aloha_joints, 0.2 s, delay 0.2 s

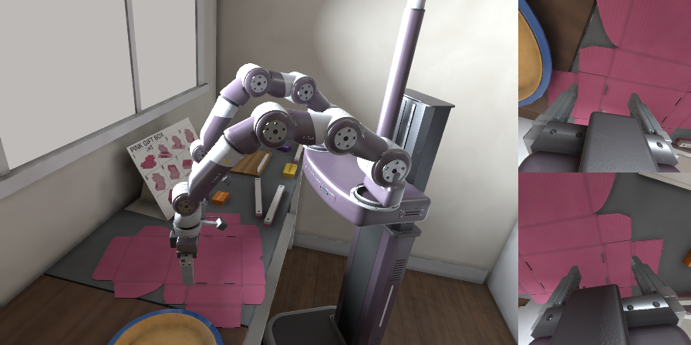R joints -9 49 19 83 6 30 12, 498 -104 891, -1 6 -100, -14 -99 -5, 94. L joints -4 60 13 68 5 40 -8, 551 141 881, -3 -5 -100, -15 -99 6, 94. Torso joints 777. Base. Camera 570 876 1529, -23 -87 -44, -97 23 7
[-0.074, 1.040, 0.235, 1.186, 0.086, 0.701, -0.142, 1.00, -0.165, 0.854, 0.329, 1.442, 0.112, 0.516, 0.211, 1.00, 0.777, 0.000, 0.000, 0.000]

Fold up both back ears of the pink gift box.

[-0.094, 1.275, 0.172, 0.958, 0.104, 0.747, -0.159, 1.00, -0.152, 1.108, 0.279, 1.196, 0.123, 0.539, 0.217, 1.00, 0.777, 0.000, 0.000, 0.000]
